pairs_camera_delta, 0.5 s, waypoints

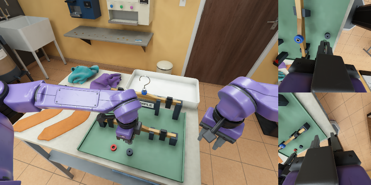R 234 162 452, 0 73 69, 77 44 -46, 39. L -38 183 525, 0 72 69, -27 67 -69, 7. Base. Camera 608, 0 -72 -69

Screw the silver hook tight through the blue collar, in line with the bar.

R: position x=+0 y=+0 z=+1 | L: position x=+23 y=-85 z=+32 rotation rx=-0.4 ry=-0.2 rz=-0.3 grip=-7
